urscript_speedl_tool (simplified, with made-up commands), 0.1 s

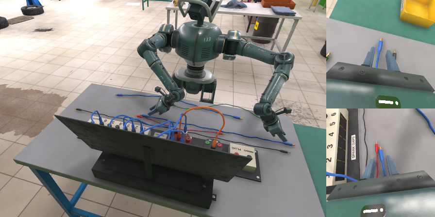R -67 725 825, -69 70 18, 24 -2 97, 32. L 614 726 637, 68 71 -19, -27 -1 -96, 32. Base. Camera 779, 0 65 76, 100 -1 0

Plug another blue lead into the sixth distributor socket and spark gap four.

right: speedl(in_tool([0.009, 0.006, 0.032, 0.00, 0.00, 0.00]), a=5)
right: rq_move(182)
left: speedl(in_tool([0.008, 0.000, 0.031, 0.00, 0.00, 0.00]), a=5)
left: rq_move(181)
set_base([0.000, 0.000, 0.00])
